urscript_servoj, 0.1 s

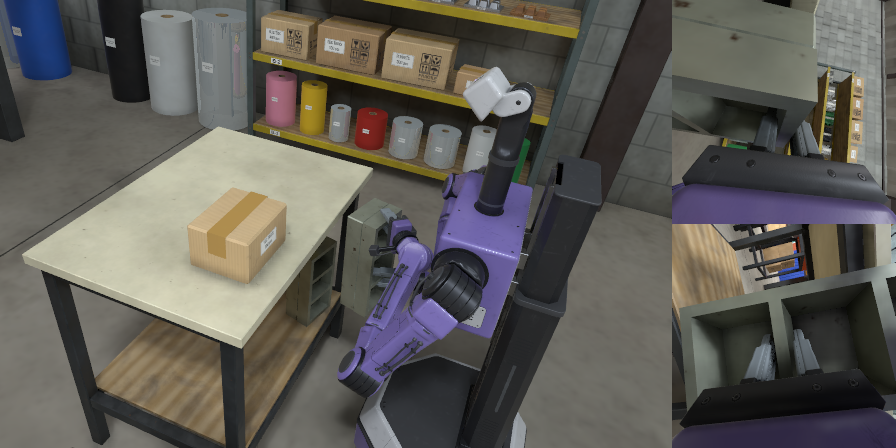R joints 38 56 61 125 -110 99 -2, 329 -132 301, 95 30 -2, 3 0 100, 28. L joints 30 21 100 136 -46 63 129, 327 -150 516, 64 -76 -5, 5 -2 100, 22. Torso joints 483. Camera 42 1116 1366, 27 -78 -57, -92 -38 8
servoj([0.6550, 0.9802, 1.0570, 2.1736, -1.9123, 1.7345, -0.0368]) # right
rq_move(178) # right
servoj([0.5210, 0.3587, 1.7374, 2.3808, -0.8012, 1.1072, 2.2520]) # left
rq_move(195) # left
set_torso([0.483])

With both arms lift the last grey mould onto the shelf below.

servoj([0.6456, 0.9755, 1.0686, 2.1711, -1.9368, 1.7411, -0.0516]) # right
rq_move(254) # right
servoj([0.5103, 0.3608, 1.7310, 2.3919, -0.8529, 1.0793, 2.2658]) # left
rq_move(254) # left
set_torso([0.461])
